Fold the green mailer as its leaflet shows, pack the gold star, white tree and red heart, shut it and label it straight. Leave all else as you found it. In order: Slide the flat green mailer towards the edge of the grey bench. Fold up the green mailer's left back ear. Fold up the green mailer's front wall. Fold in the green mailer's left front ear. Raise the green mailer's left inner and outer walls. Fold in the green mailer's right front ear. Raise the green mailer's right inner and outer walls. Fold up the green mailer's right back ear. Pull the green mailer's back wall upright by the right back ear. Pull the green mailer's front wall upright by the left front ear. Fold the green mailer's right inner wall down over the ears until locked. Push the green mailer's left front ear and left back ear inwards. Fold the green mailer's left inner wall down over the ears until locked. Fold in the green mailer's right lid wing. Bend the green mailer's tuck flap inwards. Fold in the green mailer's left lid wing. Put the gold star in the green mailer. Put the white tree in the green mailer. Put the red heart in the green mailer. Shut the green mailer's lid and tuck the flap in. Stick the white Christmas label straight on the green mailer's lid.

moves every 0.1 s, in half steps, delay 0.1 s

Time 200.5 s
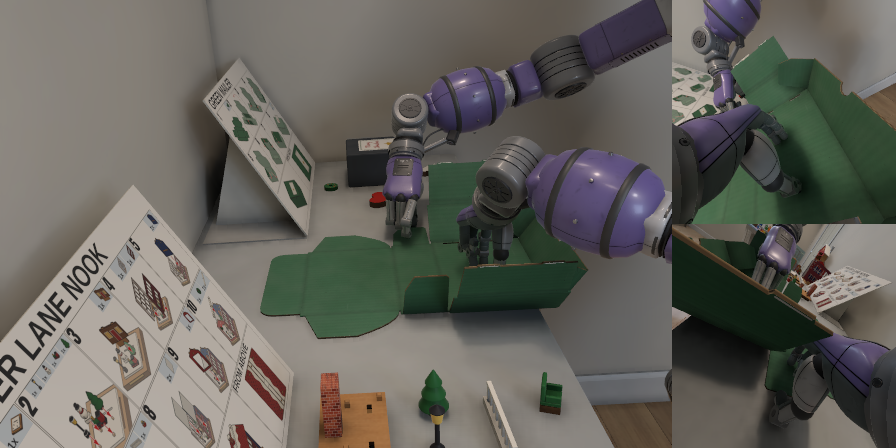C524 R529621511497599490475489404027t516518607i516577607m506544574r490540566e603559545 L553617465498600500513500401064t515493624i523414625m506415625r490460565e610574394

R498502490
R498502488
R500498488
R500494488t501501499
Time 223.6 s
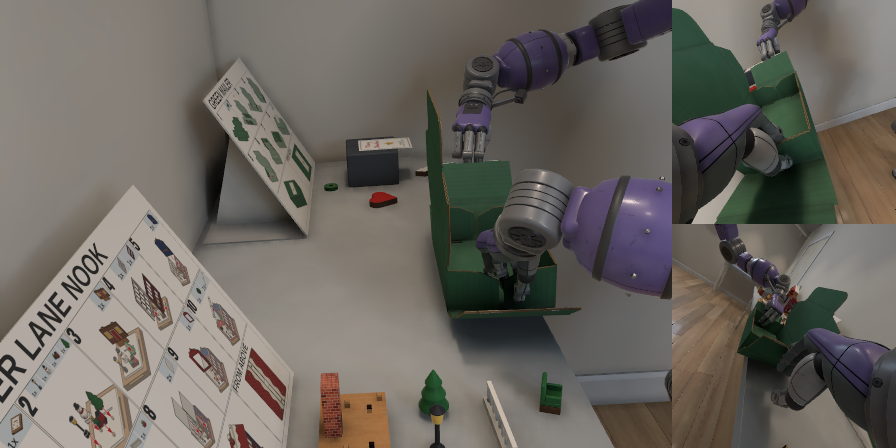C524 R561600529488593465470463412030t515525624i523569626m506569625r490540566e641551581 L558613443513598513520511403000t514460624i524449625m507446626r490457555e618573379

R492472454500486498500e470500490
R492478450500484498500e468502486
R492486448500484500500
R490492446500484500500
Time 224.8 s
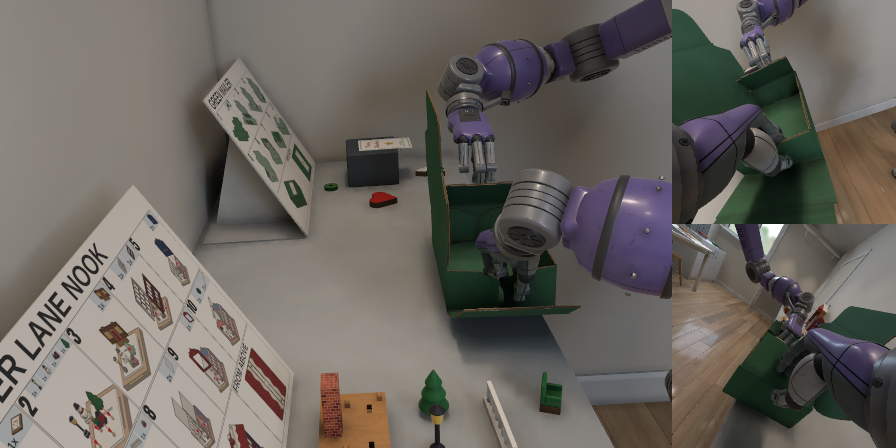C524 R558597501498594466495466406029t515525624i523567625m506569625r490540566e623558568 L558613443513598513520511402000t514460624i524449625m507446626r490457555e618573379

R498532482520502504500
R500532486522504510500
R504534492522504520500i501503501
R506536498520506528500i500501500e524494522
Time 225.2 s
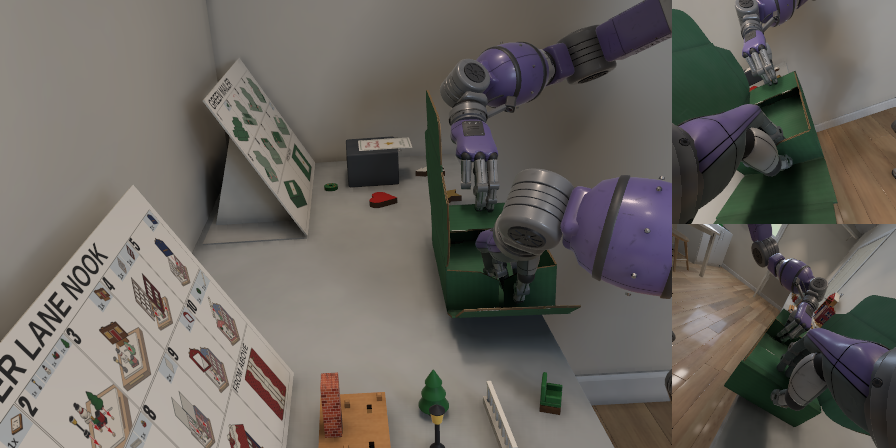C524 R558602497495597478495478403028t515525624i524569625m506567623r490540566e621558567 L558613443513598513520511403000t514460624i524449625m507446626r490457555e618573379

R506532506516506530500i500499500 L500512496
R506528510514504528500 L500508496498500498500
R504520508510502520500
R502512506506502514500i499497500 L502508498
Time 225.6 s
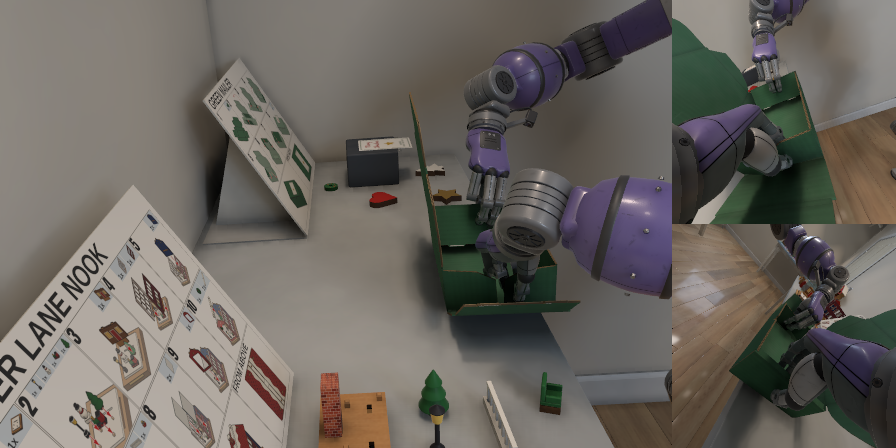C524 R558608497475596490495489401031t515525624i524571626m506570625r490540566e626557571 L558613442514598513519510402000t514459624i524449626m507445626r490457555e618573379

R500506504
R500506504
Ri500497499m499499500 L500508498
Ri500496499
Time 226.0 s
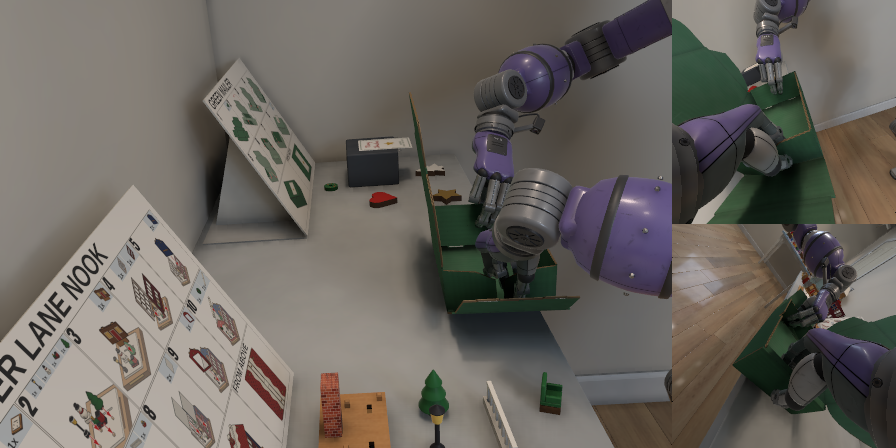C524 R558609498469595493495491401030t515525624i524570626m506570625r490540566e628557572 L558613443514598513519510402000t514459624i524449626m507445626r490457555e618573379

hold
hold
R500508502500500502500t500501500i500498500
R500512502502500504500t500504500i500499500m501500500
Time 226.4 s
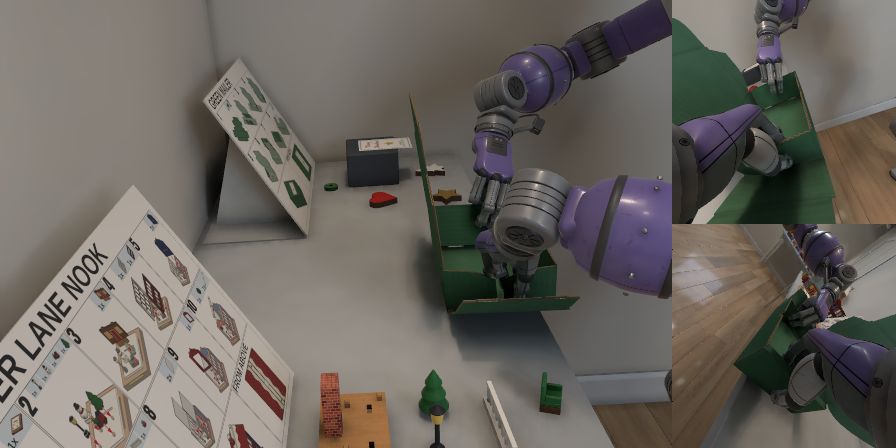C524 R558609498469595493495491401030t515525624i524570625m506569626r490540566e628557572 L558613443515598513519510402000t514459624i524449626m507445626r490457555e618573379

R500514502502500504500i499500500
R498514500500500504500i500499500
R498510500498500504500t500503501i500499500
R500504502496500502500
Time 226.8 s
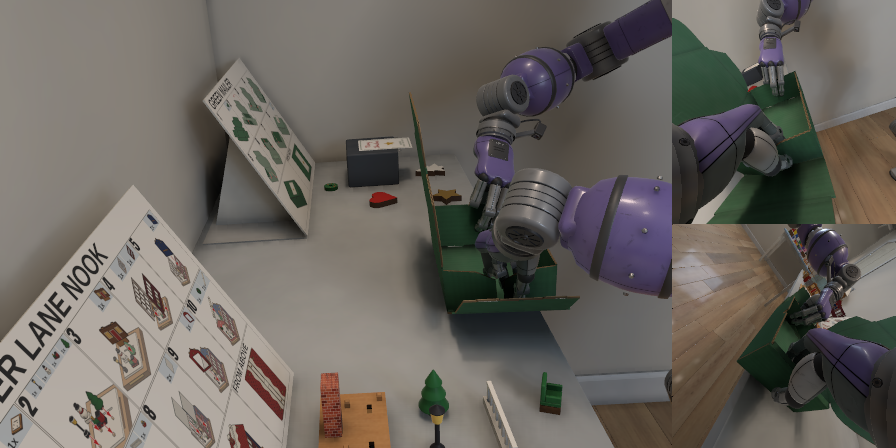C524 R558611498466594493495491401027t515528624i523571626m506570626r490540566e629558572 L558613443515598513519510402000t514459624i524449626m507445626r490457555e618573379

R500504502494500500500t500504500
R500504502492502500500t500506500
R498502504490500500500
R498502504490500500500t499505500
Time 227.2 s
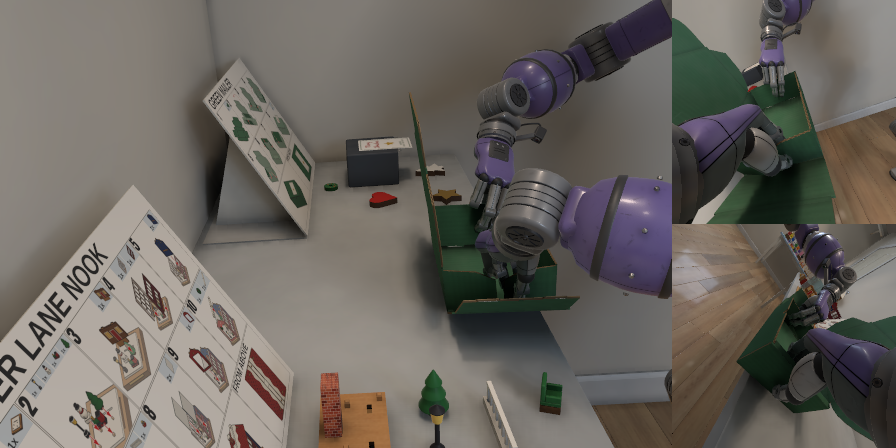C524 R558611498465593489495487401023t516532625i524571626m507570626r490541566e630558573 L558613443515598513519510402000t514459624i524449626m507445626r490457555e618573379

R500502502492500500500t499505500
R500502502t500501499i500498499m500498499
R498502502498500500500t502517493i499489497m499490496r500500498
Rt505533483i498480494m499481492r500500497
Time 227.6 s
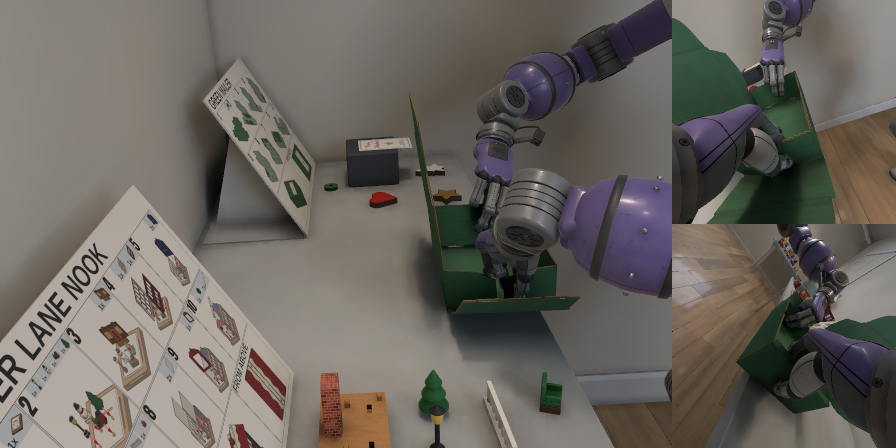C524 R558612499465592484495482402020t515536625i524571626m507571626r490541566e632559573 L558613443515598513519510402000t514459624i524449626m507446626r490457555e618573379

Rt506542474i497476492m499477490
Ri498484494m499484493r500500497
Rt505538476r500500497
Rm499486494r500500497
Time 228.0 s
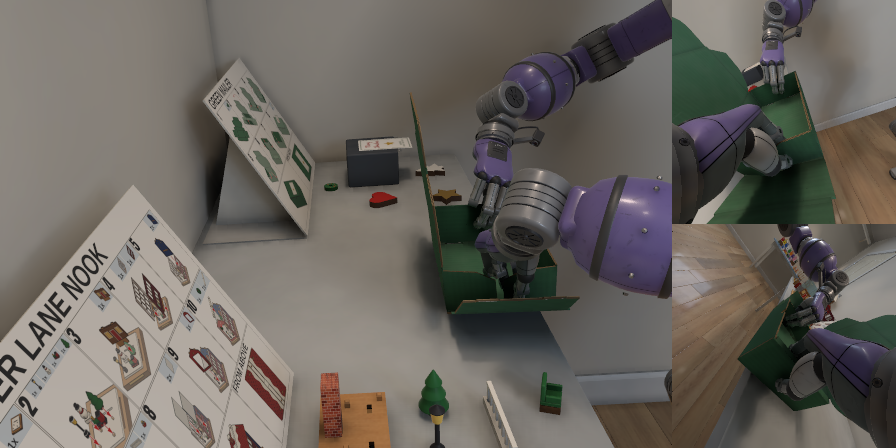C524 R558612499465592485495482402004t516542622i523560623m506561623r490542563e632559573 L558613442515598513519510402000t514460624i524449626m507445626r490457555e618573379

R498498494502500492500t504532482i498490497m500488495r500500497
R496498494508498478500t503525487i499494498m500492497
R494498492514496470500t502519491i499496499m500495498r500501497
R494502492520496466500t502515493i500498499m500497499
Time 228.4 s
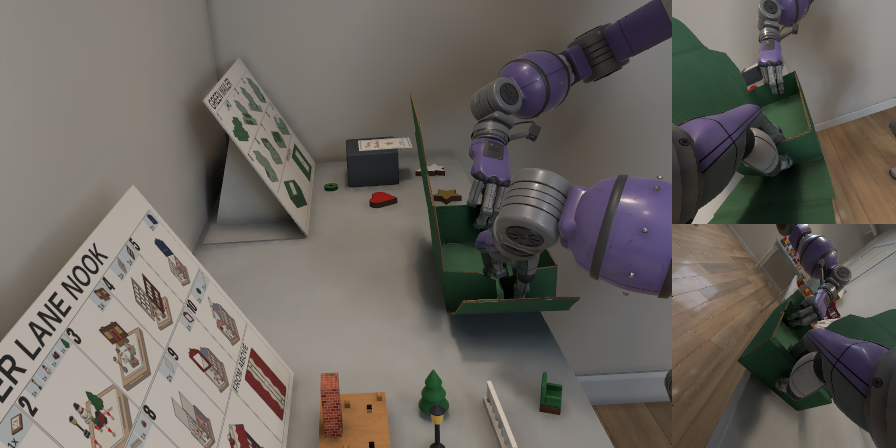C524 R558612499473596488495486401004t515542623i523561624m506562623r490542559e629558572 L558613442514598513519510402000t514460624i524449626m507445626r490457555e618573379

R494504494522498466500t501513495i500499500m500498500r500501498
R494508494520500464500t501512496m500499500r500500499
R494516498516500468500t501511496i500500501m499500500
R496524502510500474500t501511496i500501500m500501500
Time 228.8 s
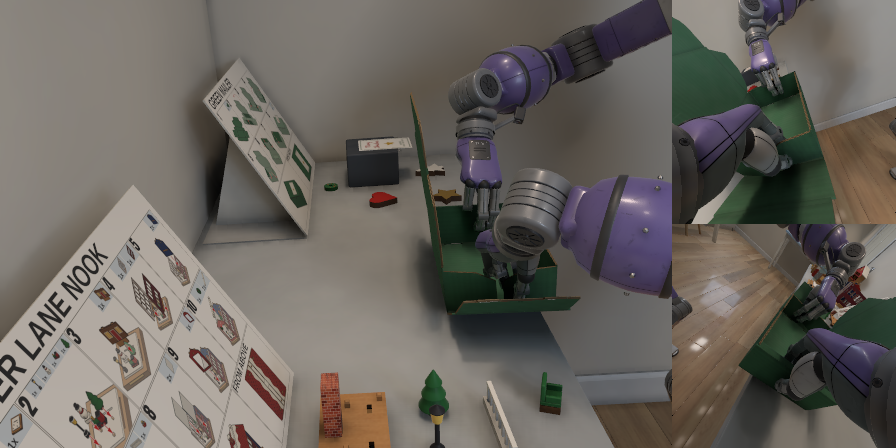C524 R558611498494600501495501400007t515540624i523562624m506562624r490544555e619557566 L558613442514598513519510402000t514459624i524449626m507445626r490457555e618573379

R498530504506502484500t502511496i500500499m500500499
R498534508t502511496r500500502
R498538510t502511496m500499500
R498542510502502490500m500500501
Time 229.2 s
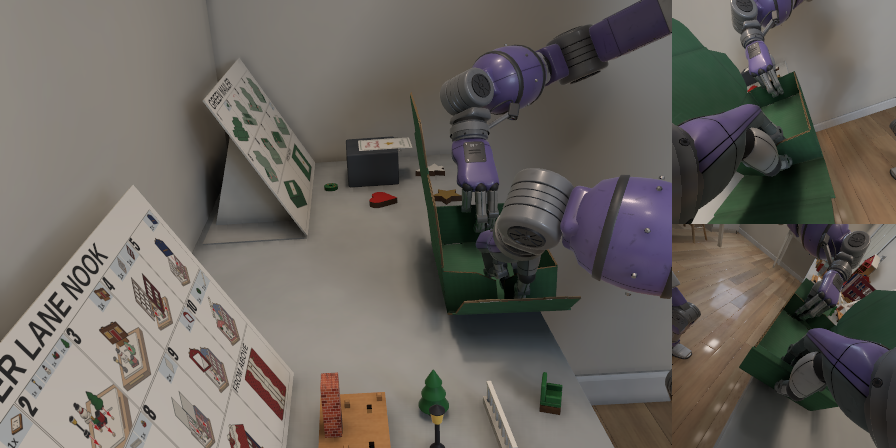C524 R558611498499600504496504400008t515538624i523561623m506561623r490543553e615557562 L558613442514598513520510402000t514459624i524449626m507446626r490457555e618573379

R498542512t501511497i500500501
Rt501511496m500501500
hold
hold
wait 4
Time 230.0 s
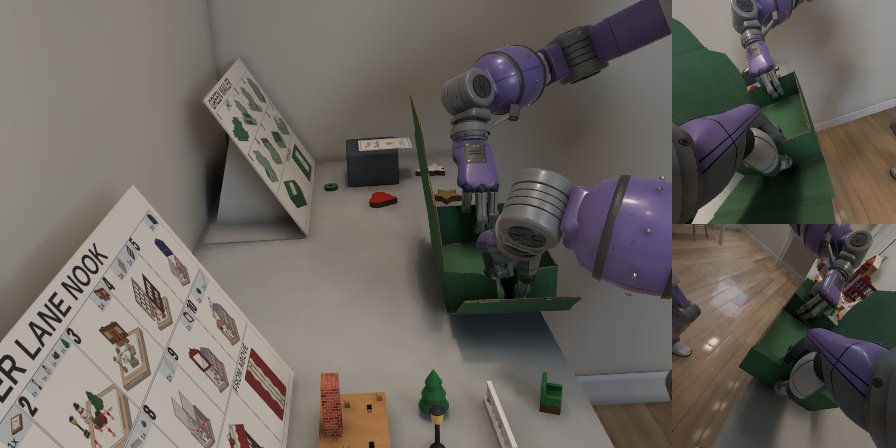C524 R558611498498600505496505400009t515538624i523562624m506562623r490543552e615557562 L558613442514598513520510402000t514459624i524449626m507446626r490457555e618573379

hold
hold
Ri500501500
hold
hold
hold
R500544514
R500548514t501511497 Lt504483493i497510495
hold
hold
R500548516t501511496
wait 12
R502536512
R502526510
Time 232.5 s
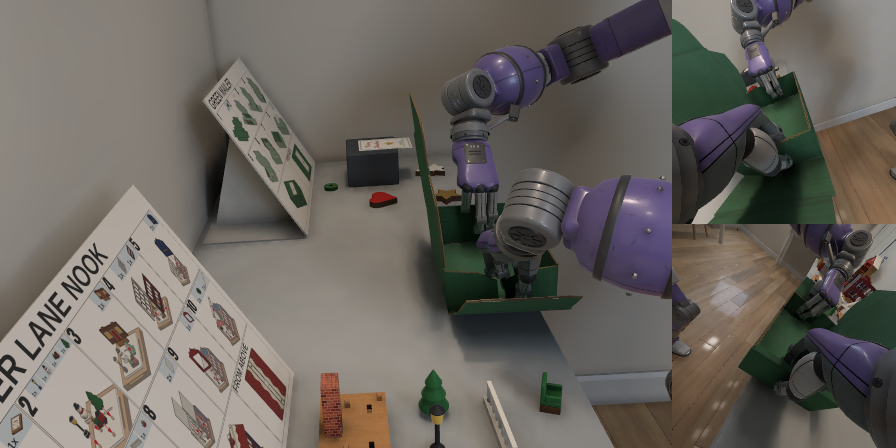C524 R557612498498600505496505400010t515537624i523562624m506562623r490543552e615557562 L559613442514598513519510402000t514459623i524449625m507446626r490457555e618573379

R500520508e494498496
R500514504
R500514504i500499500
Rt502511497m500499500
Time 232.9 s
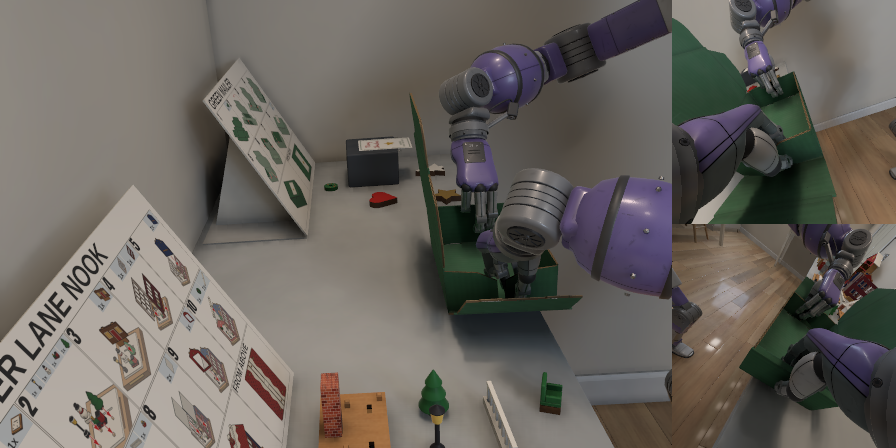C524 R558611498500600506496506400009t515538624i523562624m506562623r490543553e614556562 L559613442514598513519510402000t515460624i524449625m507446626r490457555e618573379

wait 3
R498514502 L498510500
L498514500
L500516500
L500520498
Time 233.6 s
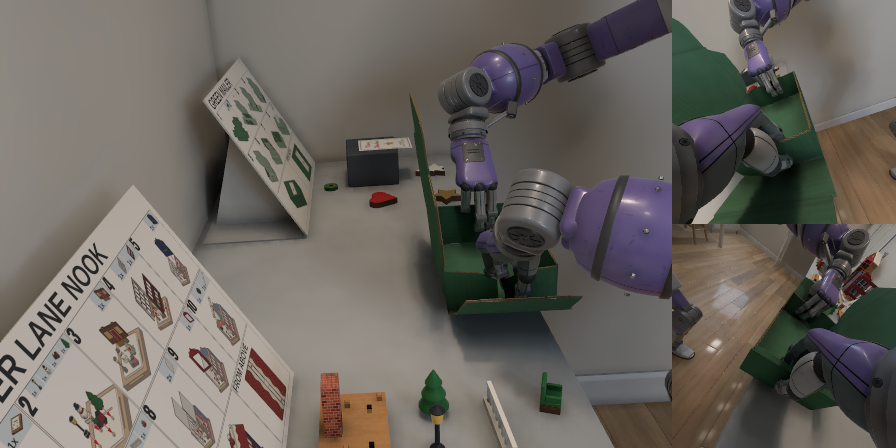C524 R558611498501600506495506400008t514539624i523562624m506562623r490543554e614556562 L558613442514598513519510402000t515460623i524449625m507446626r490457555e618573379

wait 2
R498520502
R500528504
R500534506
R500538508
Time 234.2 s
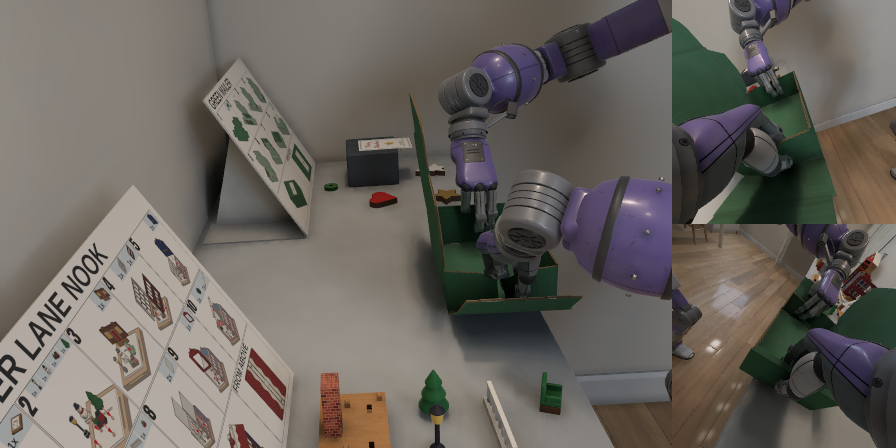C524 R558611498501600505495505400008t515539624i523562624m506561623r490543554e614556562 L559613442514598513519510402000t515460623i524449625m507446626r490457555e618573379

R500540510
R500542510
hold
hold
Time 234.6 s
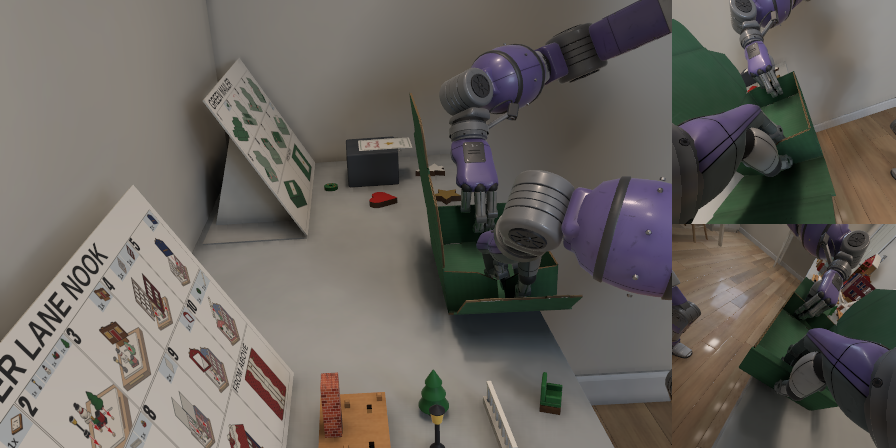C524 R557611498499600505496505400009t515538624i523562624m506561623r490543553e614556562 L559613442514598513519511402000t515460623i524449625m507446626r490457555e618573379

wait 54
Rt502522491i499494498m500495498r500500504
Rt505536481i498487495m499488495
R500542510504502488500t506543474i498484493m499485493
R500542510508502488500t506542473r500500503
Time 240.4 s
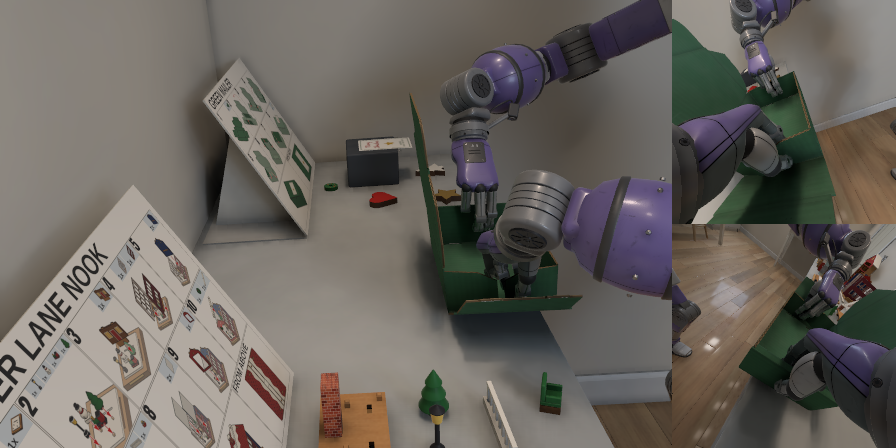C524 R557611498498600506496505400004t516539624i522558623m506558622r490543553e614556562 L559613442514598513519511402000t515460623i524449625m507446626r490457555e618573379

R500542510510504488500t506543473i498485494m500486493
R500542508508504488500
R502542508508504488500
Ri498485493
